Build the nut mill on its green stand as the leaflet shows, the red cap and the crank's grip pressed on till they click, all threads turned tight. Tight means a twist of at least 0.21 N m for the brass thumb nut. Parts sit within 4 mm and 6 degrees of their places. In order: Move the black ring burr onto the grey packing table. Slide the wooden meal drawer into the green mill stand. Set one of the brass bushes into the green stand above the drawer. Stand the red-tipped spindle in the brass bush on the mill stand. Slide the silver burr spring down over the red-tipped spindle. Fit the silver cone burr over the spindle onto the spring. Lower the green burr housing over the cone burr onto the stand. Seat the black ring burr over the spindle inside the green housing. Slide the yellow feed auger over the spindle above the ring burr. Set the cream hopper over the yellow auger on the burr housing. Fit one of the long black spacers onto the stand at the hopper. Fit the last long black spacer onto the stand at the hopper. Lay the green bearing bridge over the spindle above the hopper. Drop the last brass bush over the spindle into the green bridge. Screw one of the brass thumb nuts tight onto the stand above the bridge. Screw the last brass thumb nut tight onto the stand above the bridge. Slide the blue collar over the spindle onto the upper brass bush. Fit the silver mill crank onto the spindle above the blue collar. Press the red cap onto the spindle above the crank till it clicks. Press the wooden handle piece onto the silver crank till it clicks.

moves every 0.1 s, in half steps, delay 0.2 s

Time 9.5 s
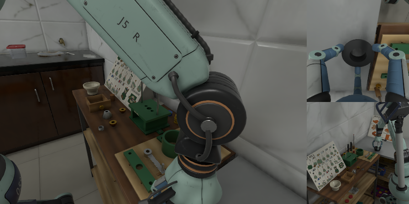C528 R518588295500600501493499600078t500454647i541524647m459523647e451473314

hold
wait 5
R500500500
R500506500
R500510500
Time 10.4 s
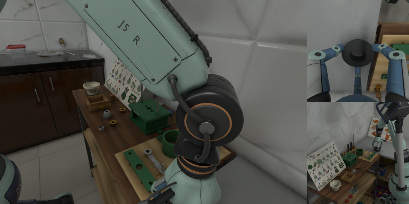C528 R518588295500600500493500600078t500454647i541524647m459523647e451473314

R500510500
R498508500i481487495m520488495
R498510500
R500510500
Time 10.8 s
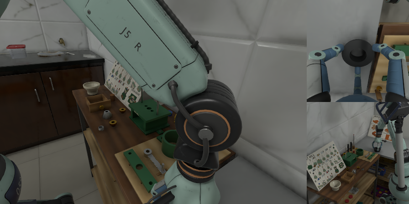C528 R518590295500600500493500600078t500454647i541524647m460523647e452474314

R500498500
hold
hold
hold
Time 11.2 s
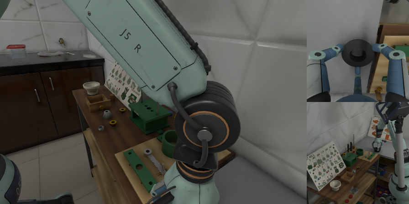C528 R518590295500600500493500600078t500453647i541523646m460523647e452474314

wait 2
R500500500t500512498i487491498m514491497
Rt500503500i496497500m504497500
Rt500499500i501501500m499501500
Rt500497500i503502500m497502500
Rt500495500i504502500m496503500
Rt500494500i505503500m494503500
Rt500496500i503502500m496502500
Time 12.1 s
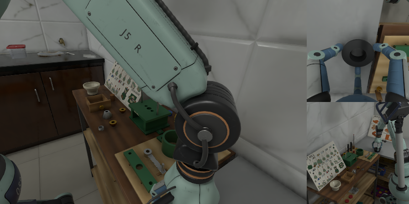C528 R518590295500600500493500600085t500450647i544525647m457525647e452474314

Rm498501500
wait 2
R498484502
R495466507t500506500i495497500m505497500
R482460527500490500500t500512500i490494500m510494500
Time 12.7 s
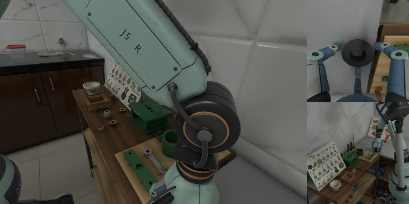C528 R518590295500600501493499600092t500446647i546527647m453527647e451474314

R468466549500480500500t500512500i490494500m510494500
R454470570500474500500t500512500i490494500m510494500
R445474585500470500500t500512500i490494500m511494500
R439482592500466500500t500512500i489494500m511494500
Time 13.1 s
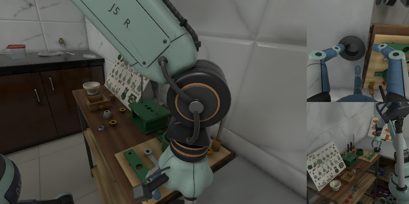C528 R513582303501600500484500599070t500458647i537521647m462521647e444466320

R439490592500464500500t500503499i496498499m504498499
R439496592500464502500t500508498i490494497m510494497
R439498592502466502500t500503499i497498499m503498499
R439500594502466502500t500508498i491495497m509495497
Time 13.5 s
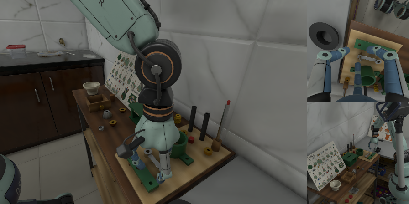C528 R500579323501600500459501591048t500469646i528516646m472516646e433459328

R437500594500466500500t500498501i502502501m498501501
R437500594500464500500t500503499i496498499m505497499
R439500592502464502500t500497501i504502502m497502502
R439500592502466502500t500498501
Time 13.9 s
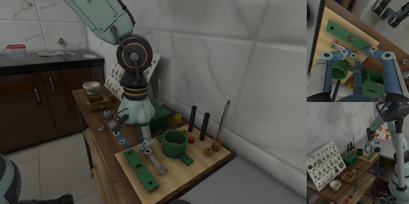C528 R487579343501600499437501578037t500473645i522513645m477513645e424455334

R439500592502466500500
R439500592502466500500
R439500592502466502500
R439500594502466502500
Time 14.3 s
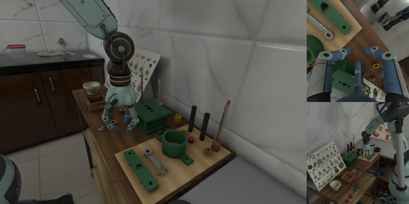C528 R474579363501600500419501558041t500472646i525514646m476514646e418453339

R439500594500466500500
R439500592500466500500
R439500592502464502500
R439500594502464502500
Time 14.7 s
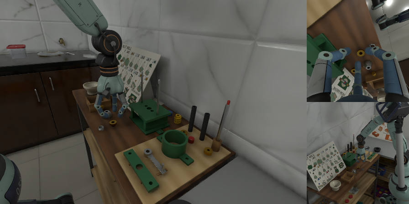C528 R461579384501600499407501536041t500472646i525514646m476514646e415454344

R439502592502466502500
R440500590502468502500
R445498585502470500500
R459494565502476500500
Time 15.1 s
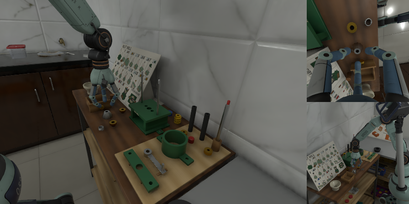C528 R448579404500600499400500510041t500472646i525514646m476514646e414456352

R471494543502484502500
R488508522502492500500
R497522507
R500520500
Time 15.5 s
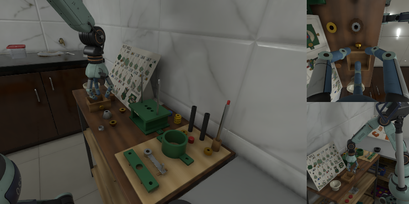C528 R440578417500600500400500494041t500472646i525514646m476514646e413458358

hold
hold
hold
hold
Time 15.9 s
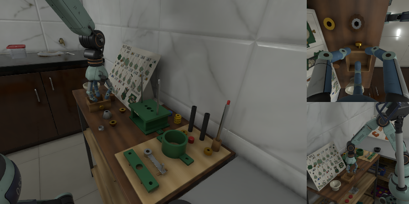C528 R439581417500600500400500494041t500472646i525514646m476514646e414459359

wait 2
R498512500
R496524497
R498534498
R500538500
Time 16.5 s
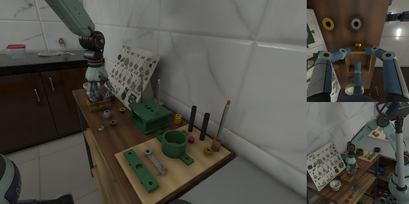C528 R439584417500600500400500494041t500472646i525514646m476514646e414460360

R500534500
R498526500t500504500i497498500m504498500
R500514500
Rt500505500i496498500m504498500
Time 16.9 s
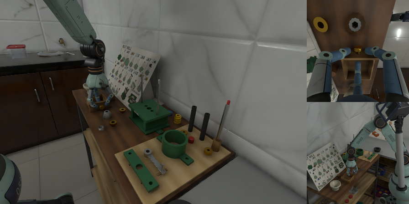C528 R439591417500600500400500494040t500472646i525514646m476514646e416463364

Rt500504500i496498500m504498500
Rt500504500m504498500
Rt500504500i496498500m504498500
Rt500504500m504498500
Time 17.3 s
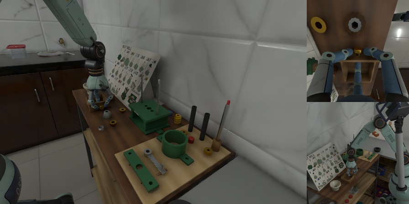C528 R439591417500600500400500494029t500478646i520512646m481511646e417463364

Rt500504500i496498500m504498500
Rt500505500i496498500m504497500
Rt500499500i501500500m504497500
Rt500502499i498498499m502498499
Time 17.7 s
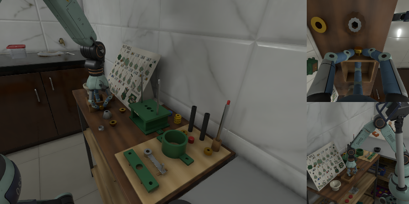C528 R439591417500600500400500494021t500482647i517511647m485509647e417463364

Rt500505497i494496497m506496496
Rt500506497i493496497
Rt500504499i496498499m504498498
hold
hold
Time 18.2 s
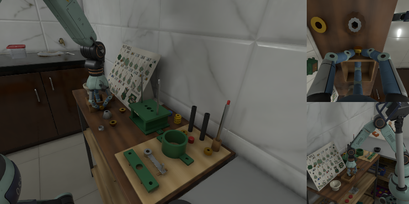C528 R439591417500600500400500494018t500483646i516509646m486508646e417463364

Rm504497498
R500498500
R500482500
R499466496500502500500
R496454477500516500500
R497450453500534500500i496499498m505497498
R496452426500554500500t500505498i494498497m506496497
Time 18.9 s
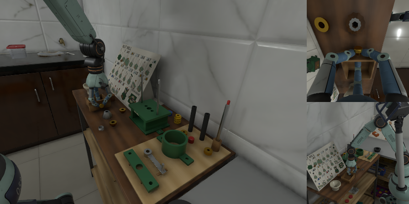C528 R439587416500600500400500496018t500483647i516509646m486508646e414460359

R498460408500570502500m507496497
R508474404500578502500t500505498
R522488408498582500500t500505498i494496498
R541496414498584500500i494496497
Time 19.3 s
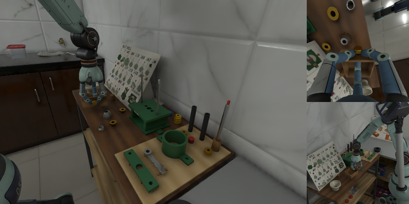C528 R438577399500600501408500538018t500484646i515509646m486508647e408451344

R554500419500584500500
R569504428500584500500
R577510438498580500500
R573516451498568500500
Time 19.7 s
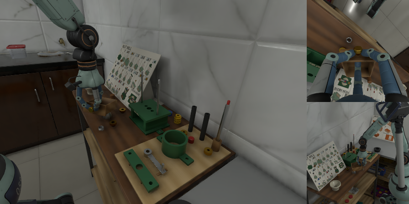C528 R447576381500600501448499585017t500484646i515509646m486508647e408450337

R560522463498554500500
R536528481500530498500
R516528493500510498500
R502518498
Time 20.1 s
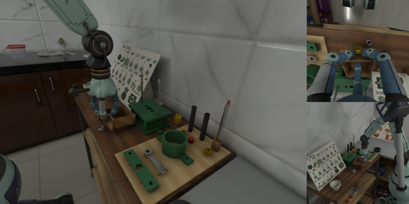C528 R461580371500600500492500600017t500484646i515509646m486508647e415452339

R500506500
hold
hold
hold
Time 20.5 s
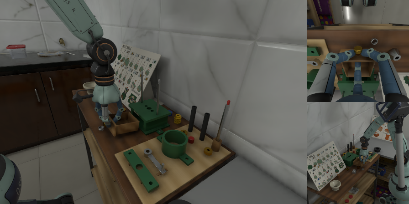C528 R462584370500600500494500600017t500484646i515509646m486508647e416453340

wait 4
R502500502500500498500i494498497
R503502505503502494500
R505502507506504491500
R507502507505502493500
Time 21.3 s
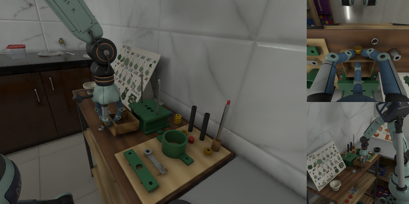C528 R462584371502600501494499600017t500484646i515509646m486508647e416453340

R509500508
R511500506
R509502506
R509502506
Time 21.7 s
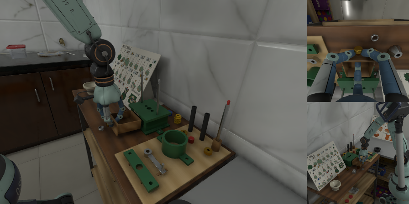C528 R464584373505600503495497600017t500484646i515509646m486508647e417453341

R509500508
R509500506
R507500505
hold
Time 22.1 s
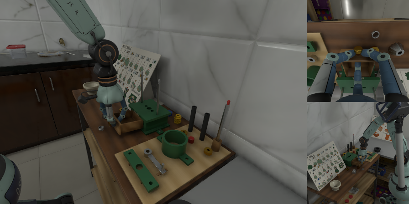C528 R466585374505600503495497600017t500484646i515509646m486508647e418454342

hold
R509502506
R518504512500500502500
R524504515
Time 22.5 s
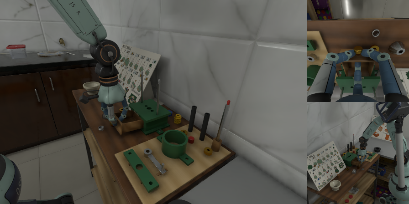C528 R467585375505600503495497600017t500484646i515509646m486508647e419455342

R527504518
R525508517503500494500
R521512516508500489500
R516510511511500484500
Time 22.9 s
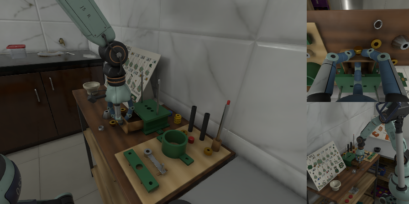C528 R473586378506600503495497600017t500484646i515509646m486508647e423457345

R511506506514500478500
R505502505514500478500i494496498
R504500503512500482500
hold
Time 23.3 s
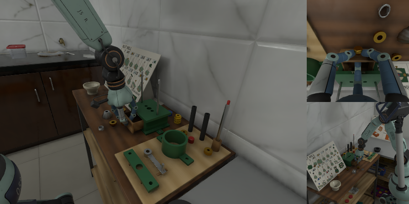C528 R476588380519597513494488599017t500484646i515509646m486508647e422457344

R502500500503500496500
hold
hold
hold
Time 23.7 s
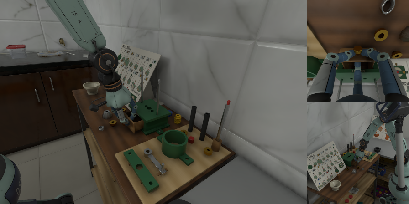C528 R477588381523596515493486599017t500484646i515508646m486508647e421456344

R500496500500500502500t500501499i497499498m504498497
R498484500494500509500t500496500i502502500m498501499
R498472498491502515500t500500501i497499500m501500499
R495470495491514517500t500504499i496499499m505497498
R491476492495530517500t500508498i492496497m509495497
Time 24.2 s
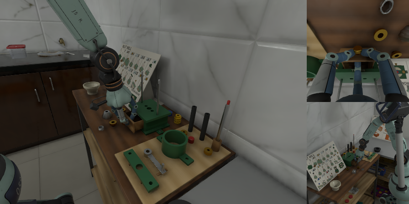C528 R476586381519597513494488599021t500482646i517509646m485509646e420456343

R486486489499550516500t500507497
R482494486502568513500t500504498i491498496m509494496
R478498486502578511500t500502499i490500497m509493496
R480502488502578509500t500502500i497499499m503498499
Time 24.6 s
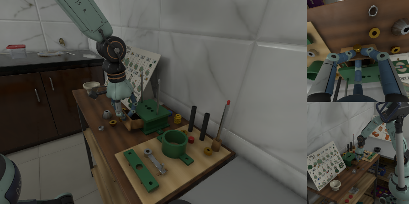C528 R474582379509599506524492597011t500488645i513505645m489507646e419455342

R482506488502578509500i499499500
R487506491502564509500t500497502i504502503m494504503
R495504495501532504500
hold
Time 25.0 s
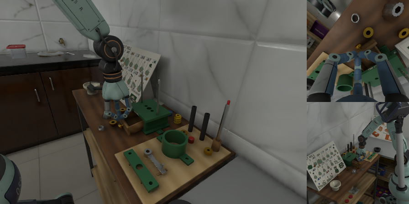C528 R469582376506600504573493568003t500490645i509505644m493504644e418454342

R500500500m498501501
R500500500t500497500i502501500m497501500
R502500500500484498500t500487500i511507500m488507500
R504500503499462496500
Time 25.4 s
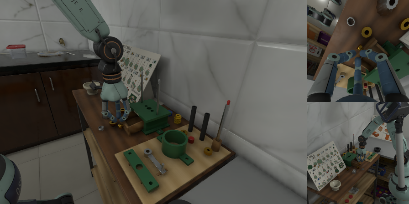C528 R469582375505600504578494562013t500486647i512507646m488507646e418454342

R505500505500442492500t500491500
R507500505500428490500
R507500503498424489500
R507500505496424489500i501500500
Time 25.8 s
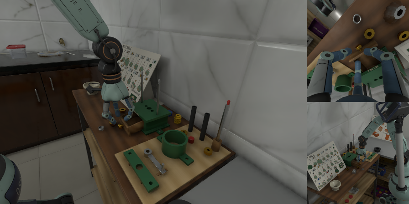C528 R470583376508599506547491588038t500473647i522514646m477514646e418454341

R505500505496432489500
R504500503496444489500
R504500503497466493500
R502500502498486498500
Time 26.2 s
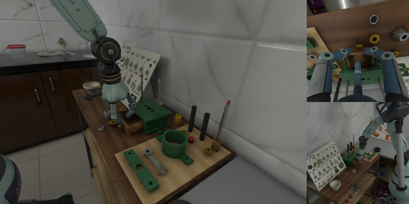C528 R472583377513599508498492600039t500473647i523514646m476514646e417454341

R500500500500498500500
hold
hold
hold
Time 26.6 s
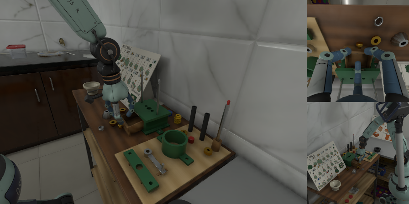C528 R472583377513599509492492599039t500473647i523514646m476514646e417454341

hold
R502510502
R503522505
R503532505
R503534505
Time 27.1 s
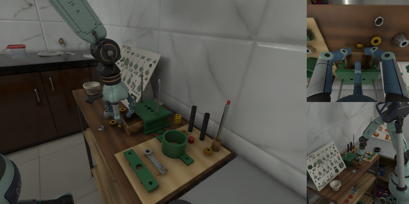C528 R472585378513599509493492599039t500473647i523514646m476514646e419455342

R503530505
R504522503t500505500i496498500m504498500
R502512502
Rt500505500i496498500m504498500
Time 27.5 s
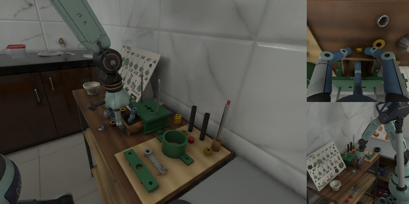C528 R473591379513599509493492599037t500474647i523513646m477513646e424458345

Rt500505500i496497500m504498500
Rt500505500i496497500m504498500
Rt500505500i496497500m504498500
Rt500501500i499500500m504497500
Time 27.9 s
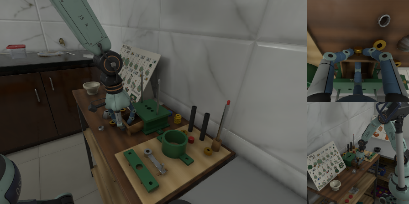C528 R473592379513599509493492599025t500481647i518510647m482511646e424458346

Rm504497500
Ri500500499m504497500
Rt500502499i499498499m501499499
Rt500506498i494496498m504497498
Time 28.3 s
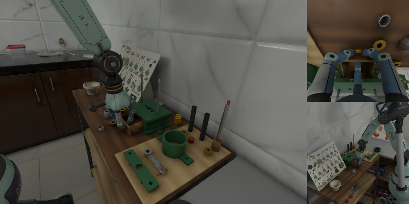C528 R473592379513599509493492599021t500481647i517511647m486508647e424458346

Rt500507497i492495497m506496496
Ri494496497m505497497
Rt500504498i496497498m504498498
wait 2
R502492500497500507500
R506484501491500513500
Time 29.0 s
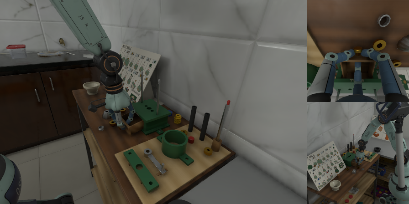C528 R473592379513599509493492599018t500483646i515509646m486508646e424458346

R511486504
R513492507500500500500
R511496504508500489500
R507498503514500480500m505497498
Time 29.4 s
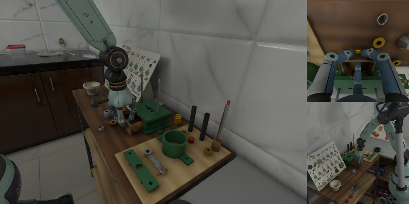C528 R474589379507600505493496600018t500483646i515509646m486508646e425459346

R504498503514500478500t500504498i495497498m506497497
R502498502512500482500t500505498i494497497m506496497
R502500500
R502500500503500496500
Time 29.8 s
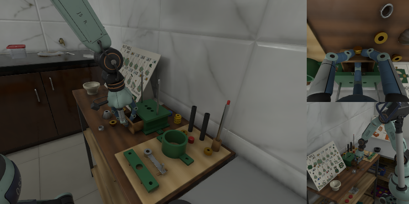C528 R476589380520597514492488599018t500484646i515508646m486508646e422457344

hold
hold
hold
R500498500500500500500t500501499i497499499m503498498
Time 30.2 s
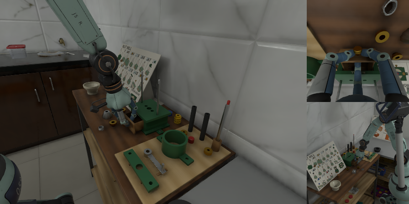C528 R477589381523596516492486599017t500484646i515508646m486508646e422457344

R498488500498500502500t500496500i502502500m497502499
R498474500497500506500t500492501i506504501m494504500
R498464500494500509500t500492501i506505501m493504501
R498460498491502513500t500504501i497499501m502499501
R494468497493520515500t500505500i496498500m504498500
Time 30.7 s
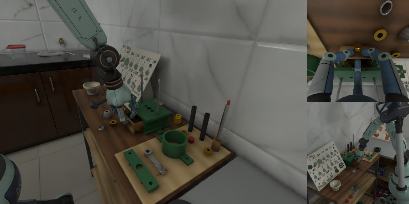C528 R476584380519597513492488599030t500477647i520511646m481511646e419455342

R489482492497540516500t500506500i495497500
R484494489501558515500t500505500i495497500m505497500
R480498486504572513500t500503499i496498499m503498499
R478502486504580511500t500507497i492495496m508496496
